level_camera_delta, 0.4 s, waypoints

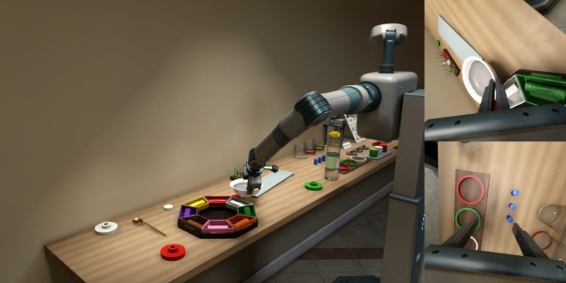R 746 641 2315, 0 100 0, -71 0 71, 95. L 163 670 1639, -5 79 61, 8 61 -78, 5. Base. Camera 764, 0 26 97, 100 1 0

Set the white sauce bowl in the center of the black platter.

L399502361500472500495 B500500500
